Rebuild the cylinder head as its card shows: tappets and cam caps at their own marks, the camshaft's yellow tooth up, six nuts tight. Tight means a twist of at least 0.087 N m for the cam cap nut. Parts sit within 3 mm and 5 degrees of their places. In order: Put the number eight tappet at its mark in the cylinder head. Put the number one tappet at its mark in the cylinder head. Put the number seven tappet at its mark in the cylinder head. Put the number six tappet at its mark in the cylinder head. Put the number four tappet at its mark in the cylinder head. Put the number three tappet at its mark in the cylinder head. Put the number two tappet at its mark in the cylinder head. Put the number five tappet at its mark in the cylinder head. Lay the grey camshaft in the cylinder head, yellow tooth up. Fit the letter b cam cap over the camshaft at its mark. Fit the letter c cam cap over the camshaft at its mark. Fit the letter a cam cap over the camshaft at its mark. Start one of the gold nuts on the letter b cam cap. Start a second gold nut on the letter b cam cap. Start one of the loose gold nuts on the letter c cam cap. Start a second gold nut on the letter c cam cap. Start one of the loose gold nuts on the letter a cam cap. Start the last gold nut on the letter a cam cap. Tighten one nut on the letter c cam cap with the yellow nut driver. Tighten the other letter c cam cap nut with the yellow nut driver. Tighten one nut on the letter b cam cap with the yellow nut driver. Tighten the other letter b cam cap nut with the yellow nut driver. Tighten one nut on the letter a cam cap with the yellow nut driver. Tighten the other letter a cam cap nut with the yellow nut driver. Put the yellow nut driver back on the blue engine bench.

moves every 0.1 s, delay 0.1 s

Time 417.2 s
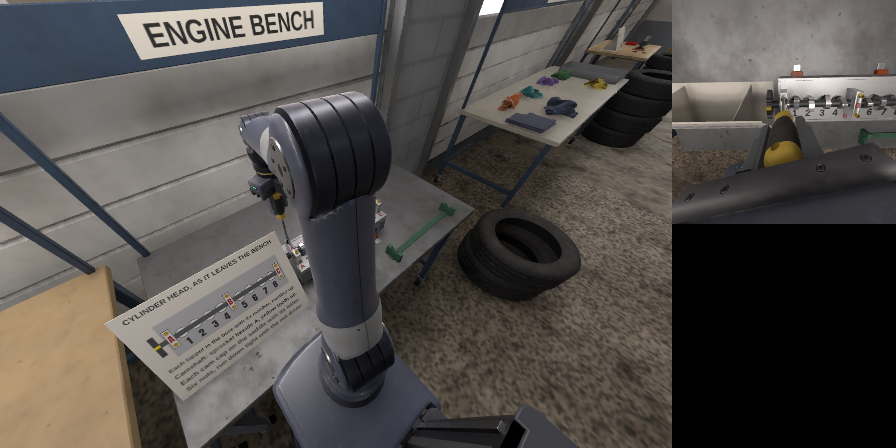C548 R459615369500600500572500570033e500529300 E460548

R500500500500557501500
R500499500500556501500
R500499500500556501500
R500499500500556501500
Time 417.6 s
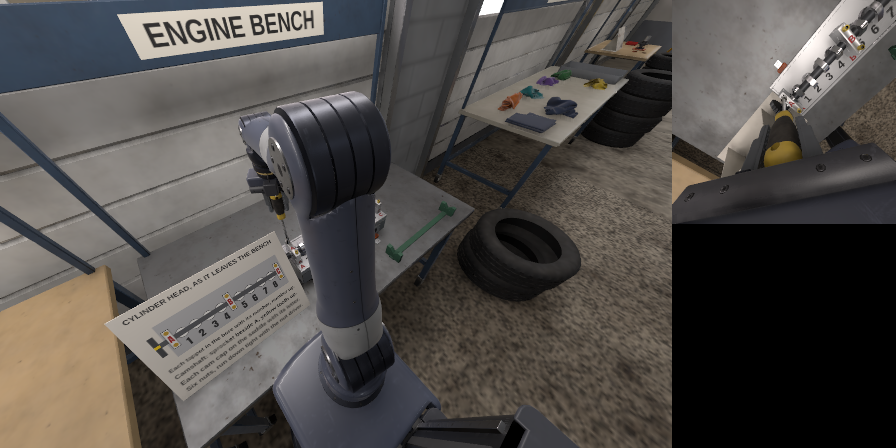C548 R459615369500600500600500504033e500529300 E460548

R500499500500556501500
R500500500500555501500
R500500500500555501500
R500500500500556501500
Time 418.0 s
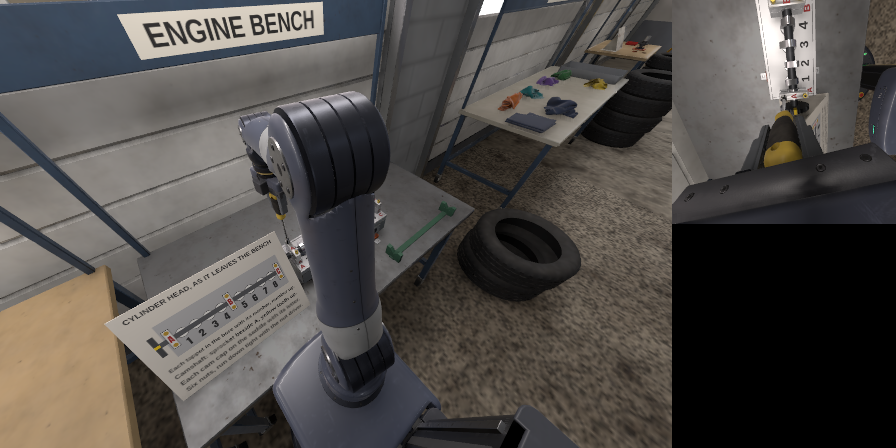C548 R459615370500600500570500429033e500529300 E460548

R500500500500555501500
R500500500500556501500
R500500500500556501500
R500500500500555501500
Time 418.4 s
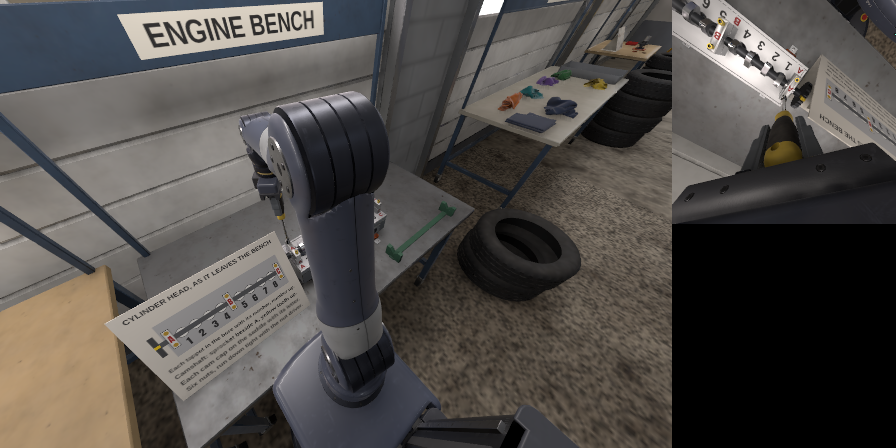C548 R459615370500600499485499401033e500529301 E460548

R500500500500556501500
R500500500500551501500
R500499500500533501500
hold
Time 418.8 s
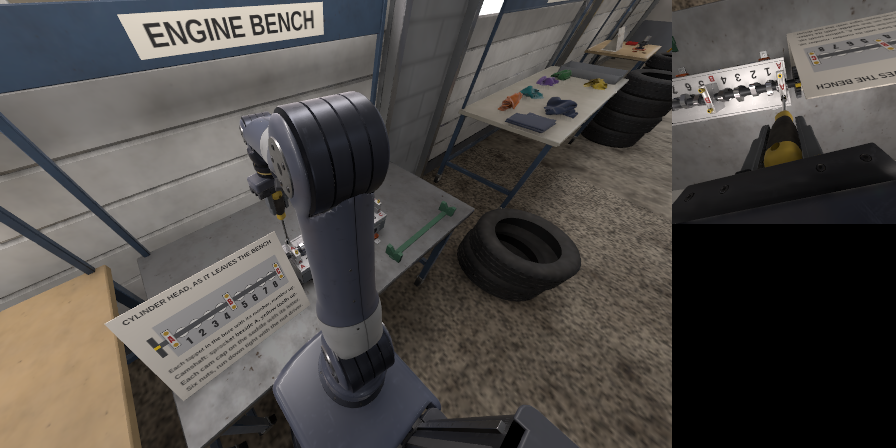C548 R459615370500600499425499434033e500529301 E460548

hold
hold
R500499500500501500512
hold
R500500499
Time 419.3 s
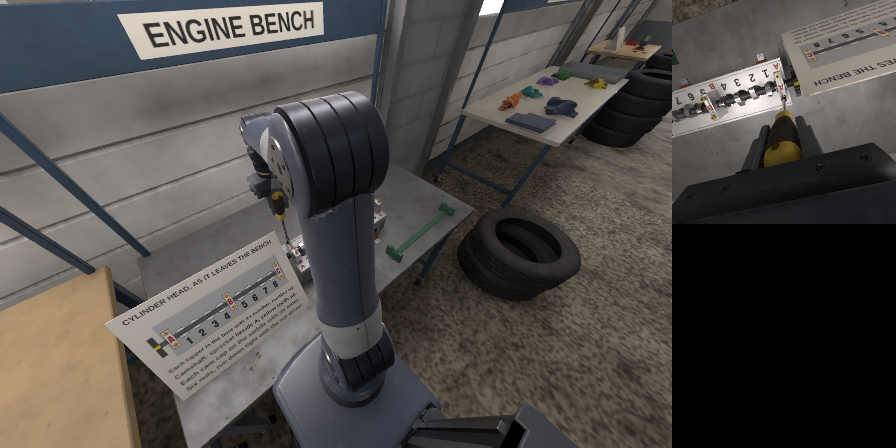C548 R459615370500600499424500435041e500529301 E460548

hold
R501500499500487501500
R501500500500465501500
R501501500501449500500
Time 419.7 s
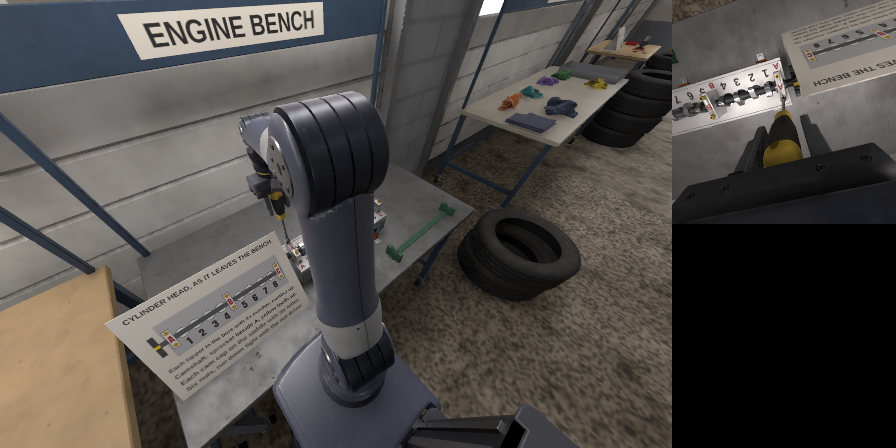C548 R459615369499600499434499425045e500529301 E460548

R501501500501445500500
R500501499501444500500
R500501500500444500500
R501500500500444500500
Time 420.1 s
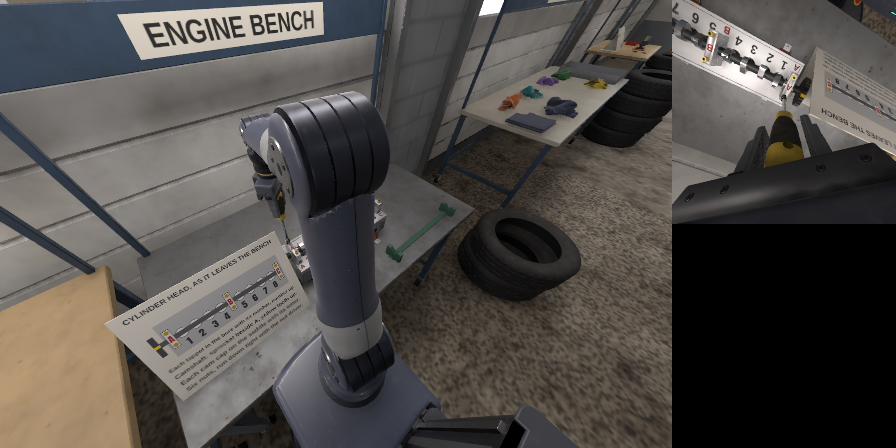C548 R459616369500600500509500400045e500529301 E460548

R501500500500443500500
R501500499500444500500
R501500499500444500500
R501499500500444500500
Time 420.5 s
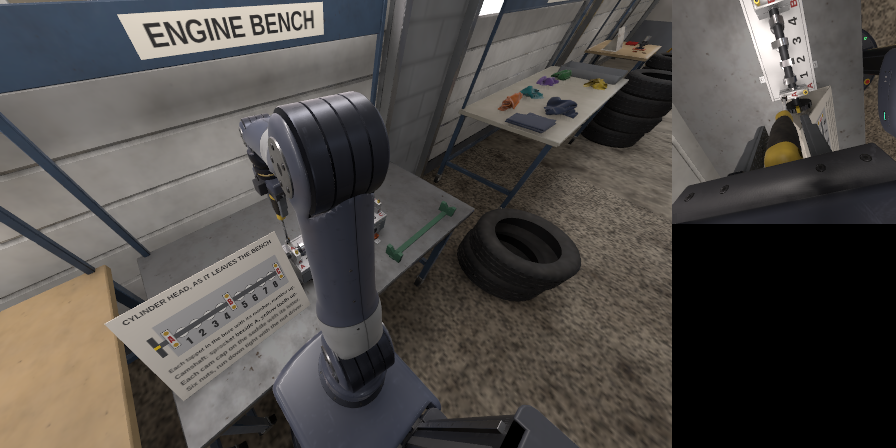C548 R459616369500600500581500441045e500529301 E460548

R500499500500444500500
R500500500500443500500
R501500500500444500500
R501500500500444500500
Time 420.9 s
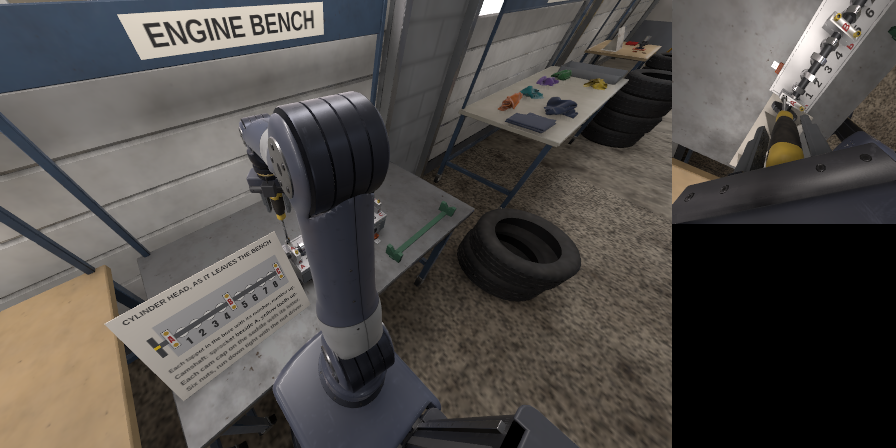C548 R459616370500600500598500521045e500529301 E460548

R501499499500445500500
R500499499500444500500
R500500500500443500500
R500500500500443500500
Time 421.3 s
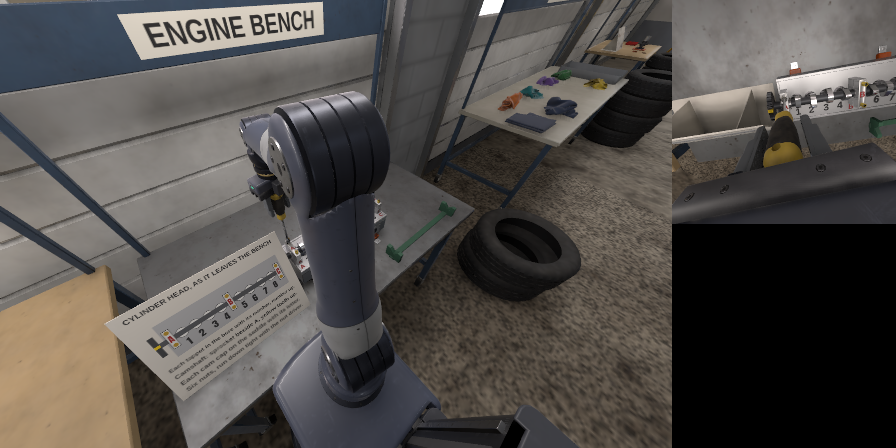C548 R459616369500600500560500580045e500529301 E460548

R501499500500444500500
R501499500500444500500
R501500500500443501500
R501500500500445501500
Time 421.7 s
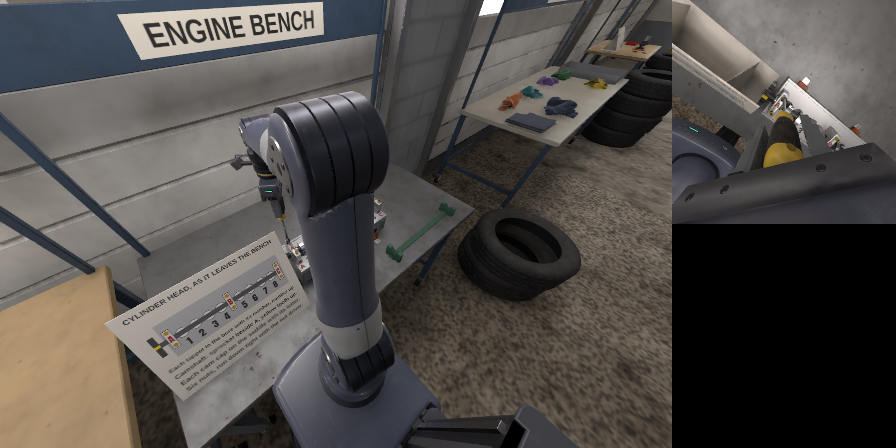C548 R459616370500600500469500595045e500529301 E460548

R501500500501445500500
R500499500501444500500
R500499499500443500500
R501500499500444500500
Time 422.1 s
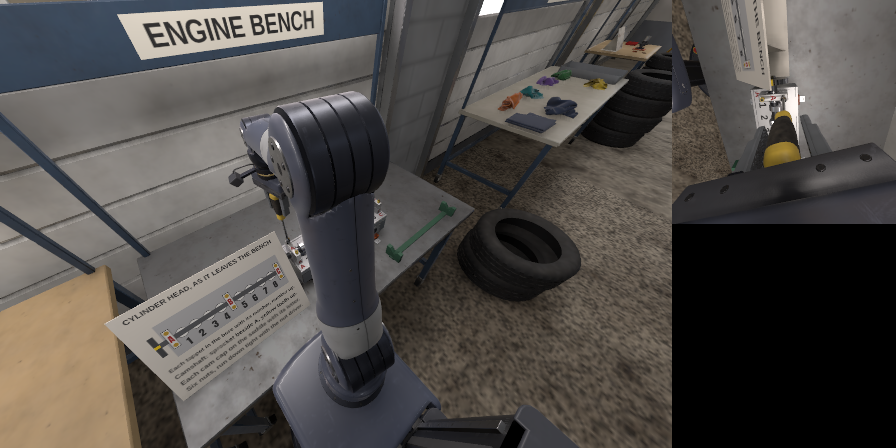C548 R459616370500600500409500542045e500529301 E460548

R501500500501443500500
R501499500501456500500
R500499499500479500500
hold
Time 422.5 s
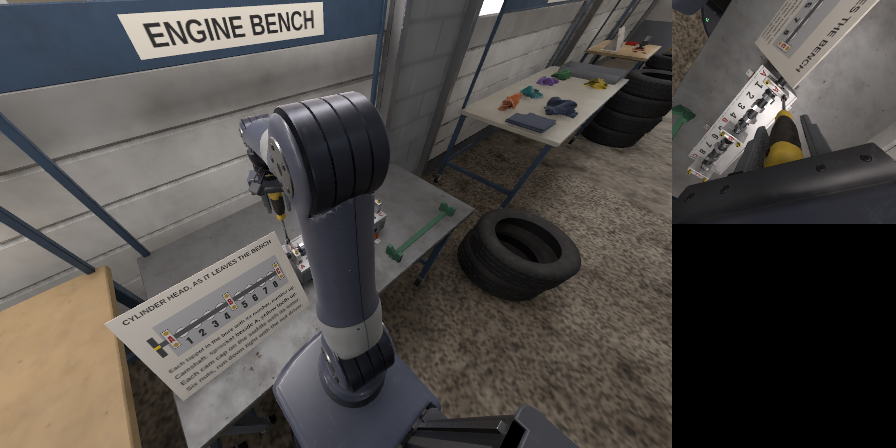C548 R459616370500600500404500473045e500529301 E460548

R501500500
hold
R501500500500500500460
R500500500500500500460
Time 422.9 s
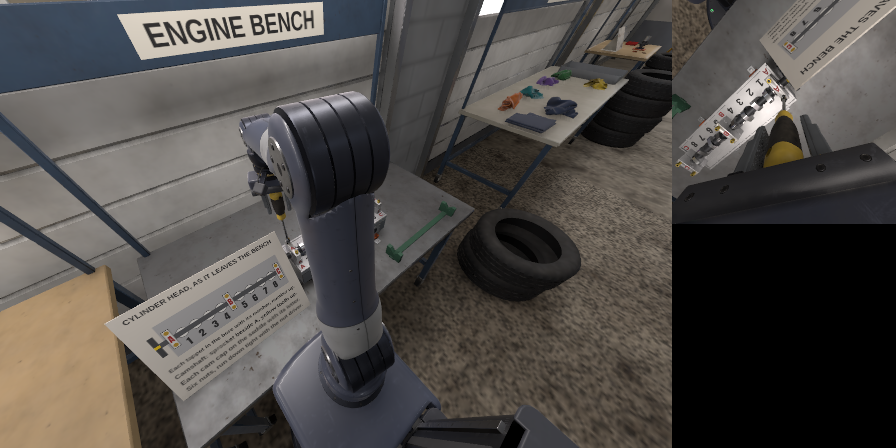C548 R459616369500600500404500472045e500529301 E460548

R500500500500500500460
R501499500500500500466
hold
hold
R501499499500513500500
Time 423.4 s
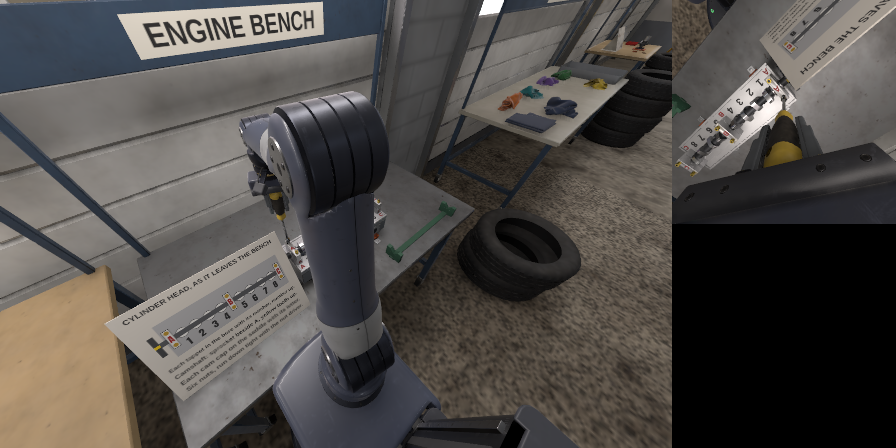C548 R459616370500600500404500472033e500529301 E460548

R500499499500537500500
R500499500500554500500
R500499500500559500500
R501499500500559501500
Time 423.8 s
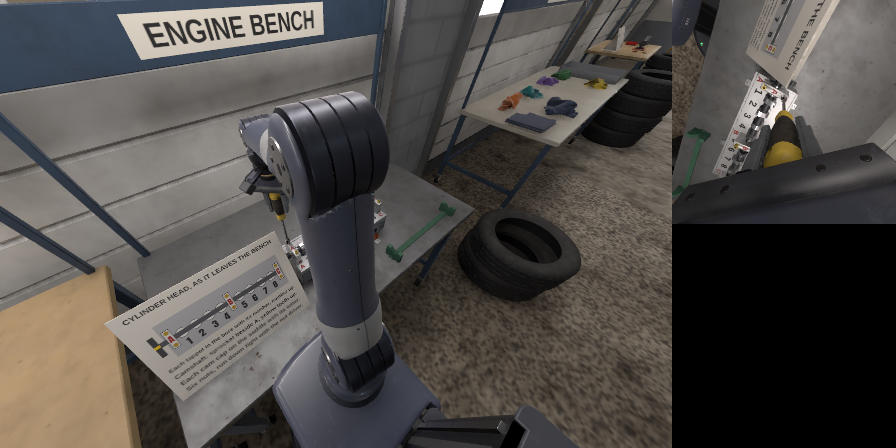C548 R459616370500600500404500529033e500529301 E460548

R501499499500561501500
R500499500500559500500
R500499500499560500500
R500499500500560501500
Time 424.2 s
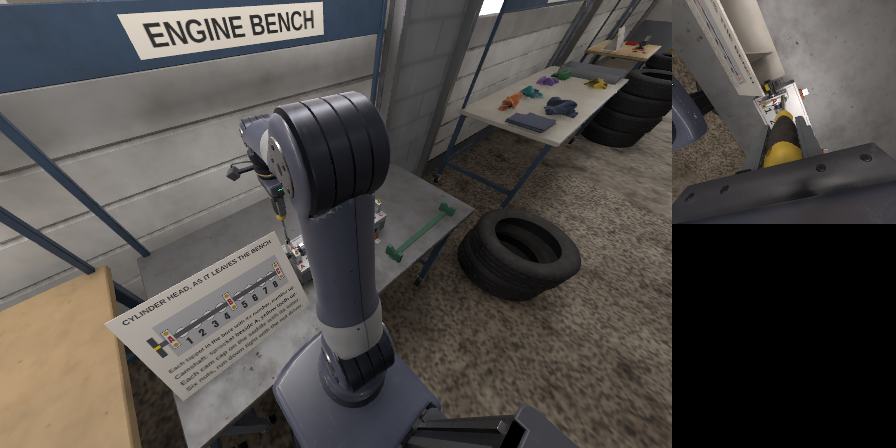C548 R459616370500600500453500588033e500529301 E460548

R500499499500559501500
R500499499500560501500
R500499500500559501500
R500499500500560501500
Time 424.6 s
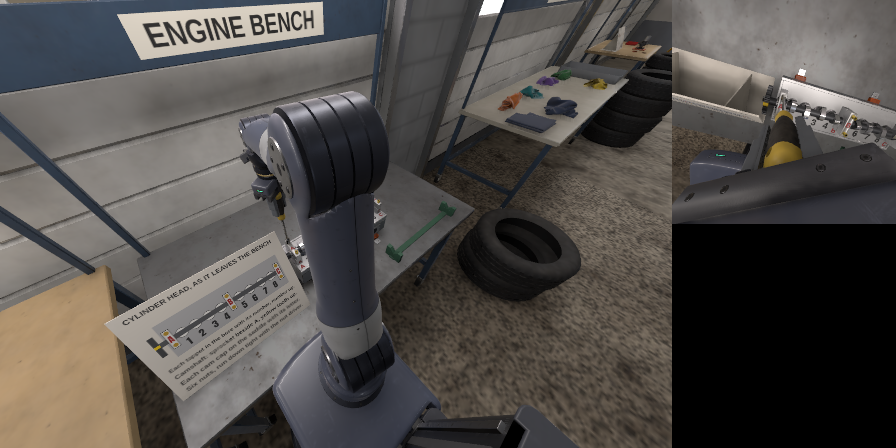C548 R459616369500600500550500587033e500529301 E460548

R500499500500559501500
R500499500500561501500
R500499500500560501500
R500499500500561501500
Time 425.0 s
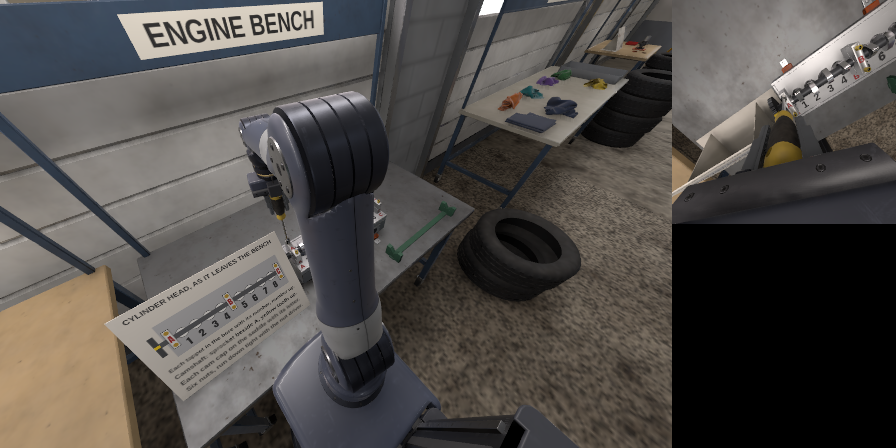C548 R459616369500600500599500516033e499529301 E460548

R500499500500559501500
R500499500500559501500
R500499500500560501500
R500499500500559500500
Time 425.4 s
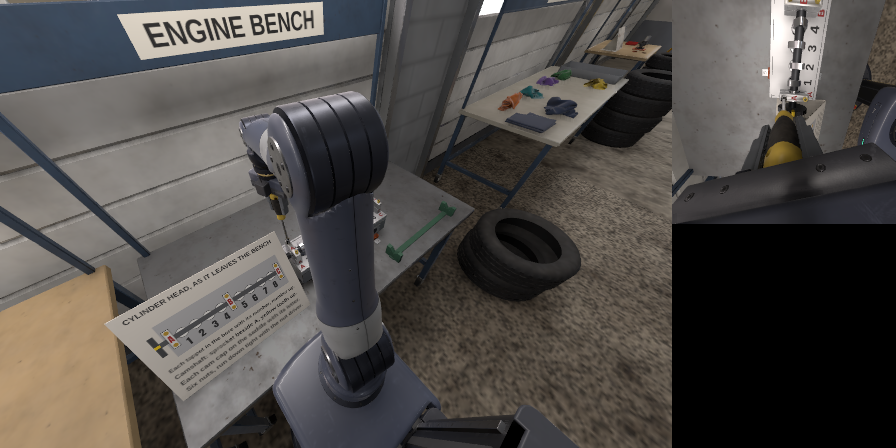C548 R459616369500600500581500442033e499529301 E460548

R500499500500560500500
R501499499501561500500
R501499499501560501500
R501499500500561500500
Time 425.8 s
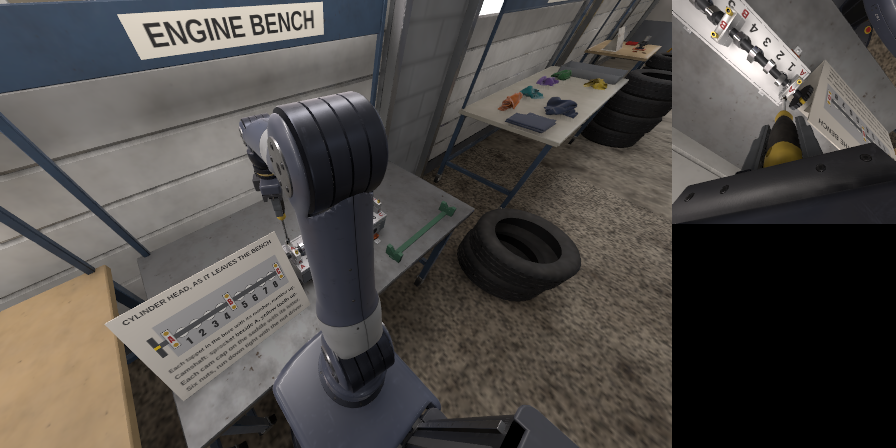C548 R459616369500600500495500400033e500529301 E460548

R500499500500560500500
R500499500500546500500
R501499499500522500500
hold
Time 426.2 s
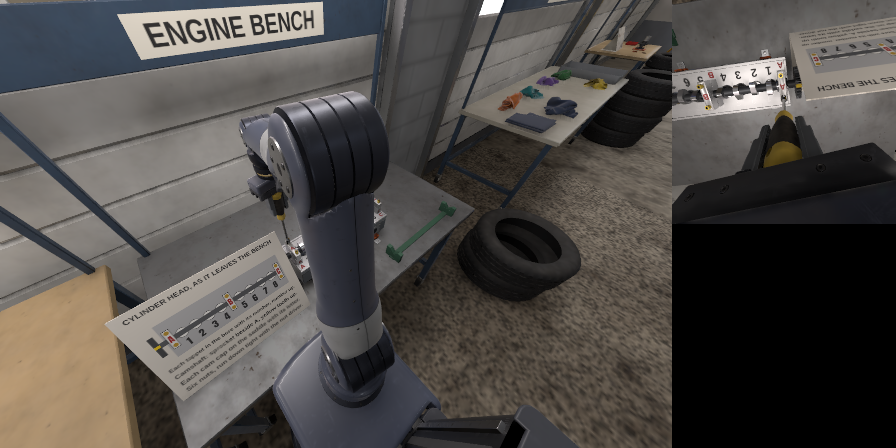C548 R459616370500600500428500430033e500529301 E460548

hold
R500499500500500500500
hold
hold
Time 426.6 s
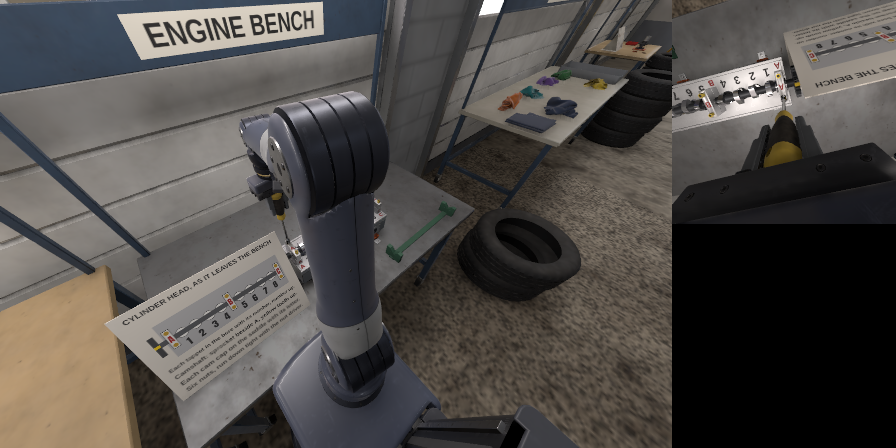C548 R459616369500600500427500431033e500529301 E460548

R501499500500500501512
hold
hold
hold
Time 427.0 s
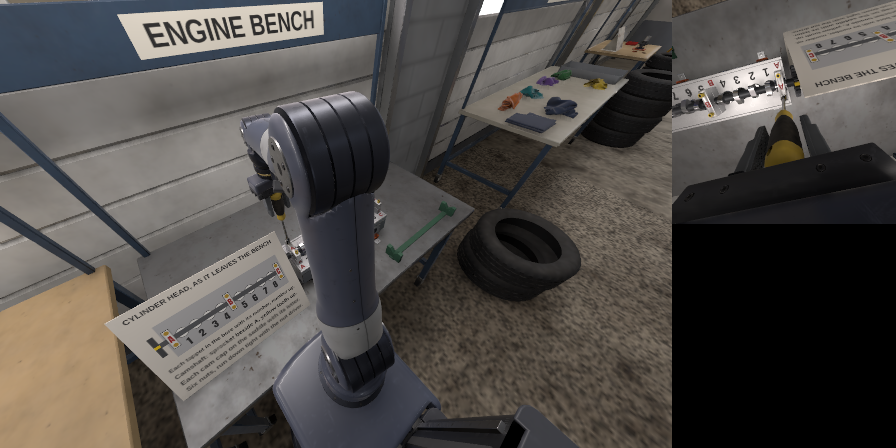C548 R459616370499600500427499431045e500529301 E460548

R501500499500487500500
R501500499500463500500
R500500500501446500500
R500500500501440500500
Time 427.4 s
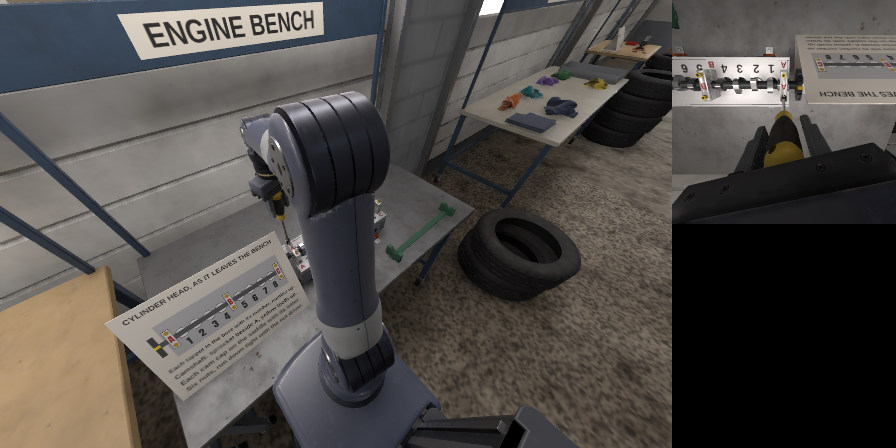C548 R459616369499600500456499410045e500529301 E460548

R501499499500440500500
R501499499500440500500
R501499500500440500500
R501500500500440500500
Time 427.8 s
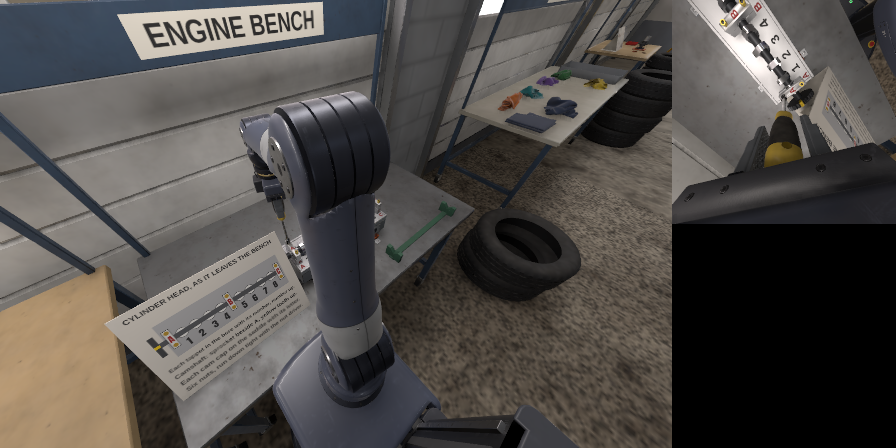C548 R459616369500600500553500415045e500529301 E460548

R500500500500441500500
R500500500500440500500
R501500500500440500500
R501500500500439500500
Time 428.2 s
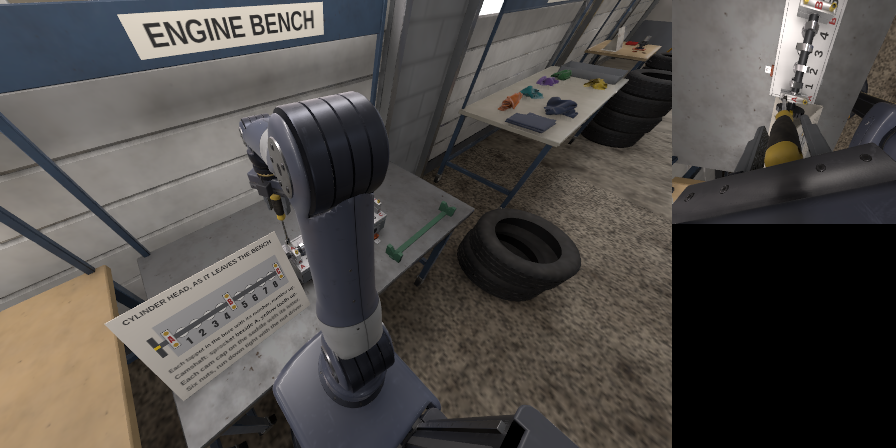C548 R459616370500600500599500487045e500529301 E460548

R501499500500439500500
R500499500500441500500
R500500499500440501500
R500500499500439501500
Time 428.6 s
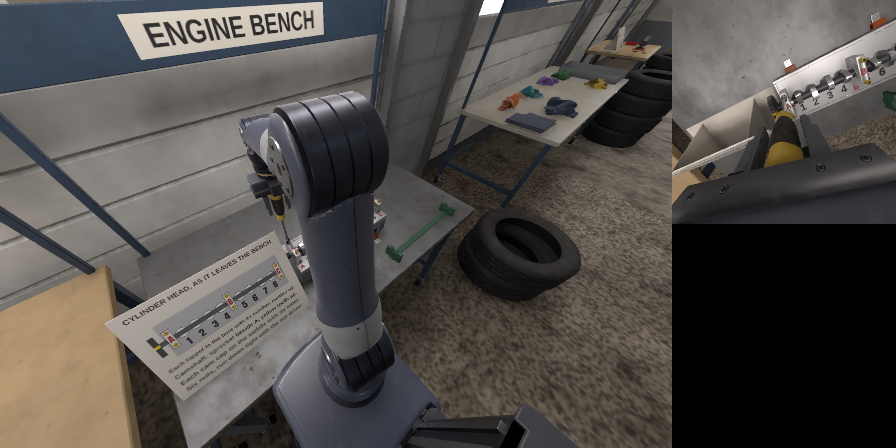C548 R459616369500600500572501570045e500529301 E460548

R501499500501440500500
R501499500501440500500
R501500500500441500500
R501500500500440500500
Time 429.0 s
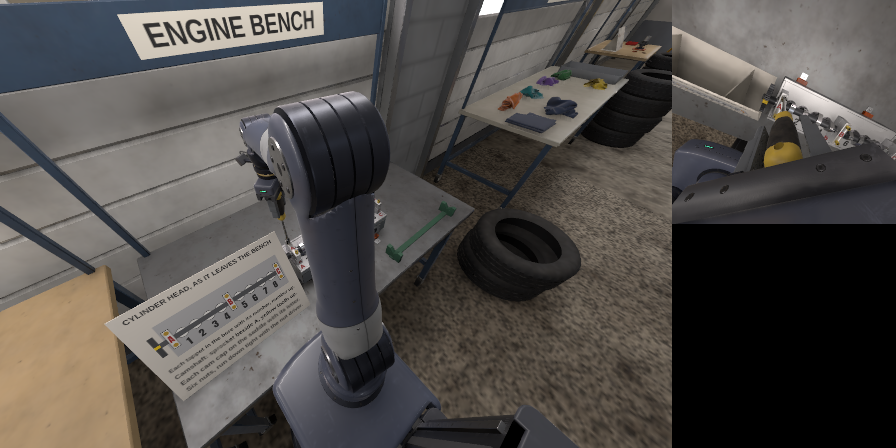C548 R459616370499600500490500599045e500529301 E460548

R501500500500440500500
R501499499501439500500
R500499500501440500500
R500499500500441500500
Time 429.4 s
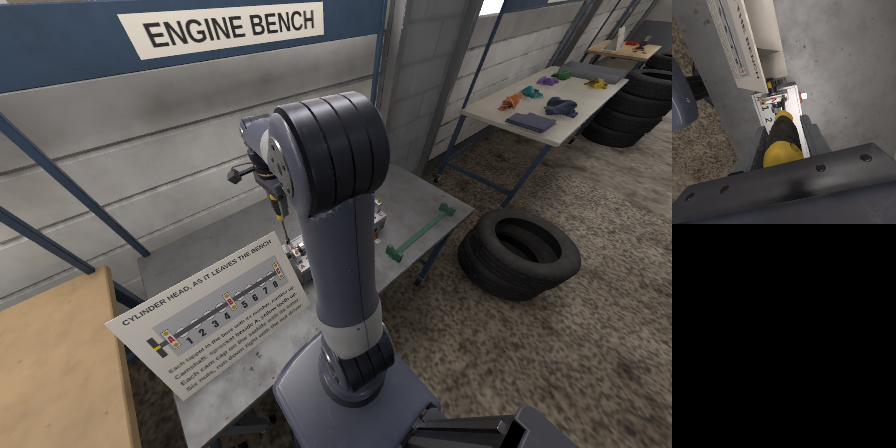C548 R459616370500600500416500554045e500529301 E460548

R501500500500441500500
R501500500500440500500
R501500499500453500500
R500500499500476500500
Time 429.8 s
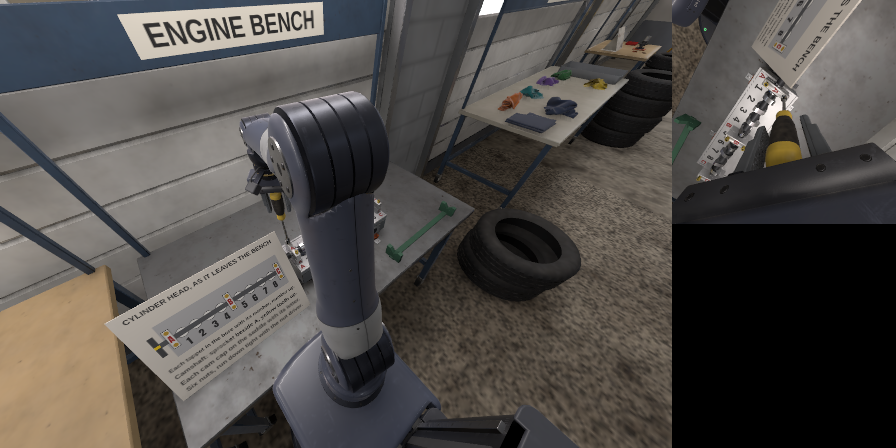C548 R459616369500600500403500476045e500529301 E460548

hold
hold
hold
R501499500500501501460
R501499500500500501460
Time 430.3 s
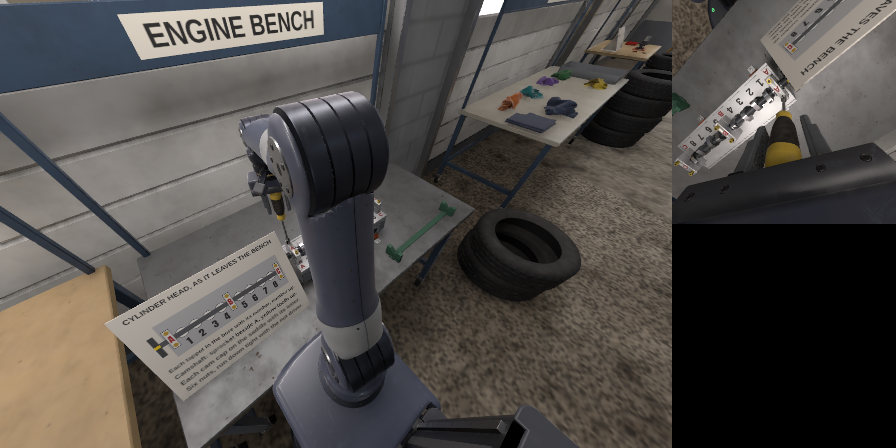C548 R459616369500600500404500470045e500529301 E460548

R501500500500500500460
R500500500500500500466
hold
hold
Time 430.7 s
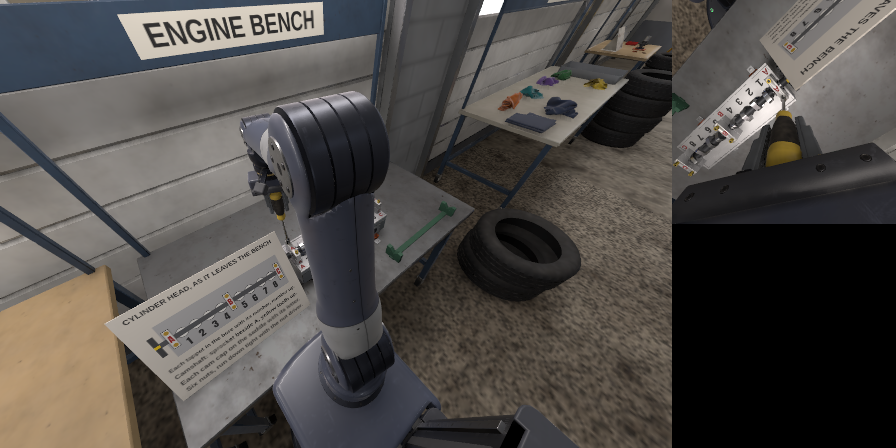C548 R459616370499600500404499471032e500529301 E460548

R501500500500514500500
R501500500500537500500
R501500500500553500500
R500500499500559500500
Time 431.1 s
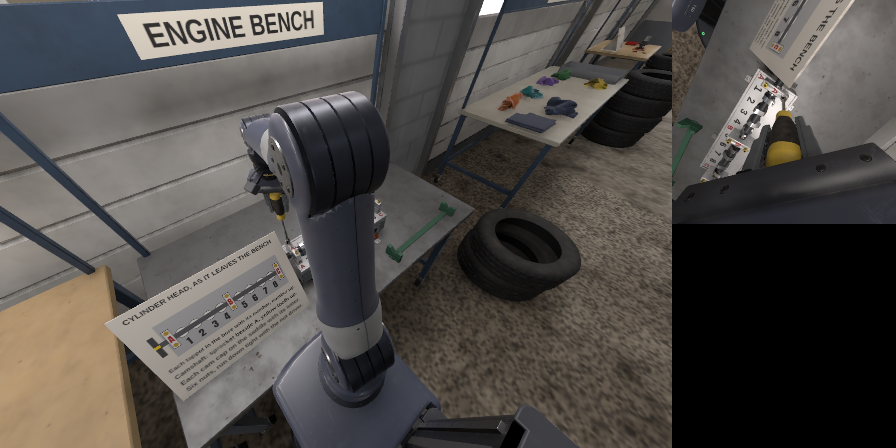C548 R459616370499600500402499517032e500529301 E460548

R500500499500560500500
R500500500499560500500
R501500500499560500500
R501500499499559500500
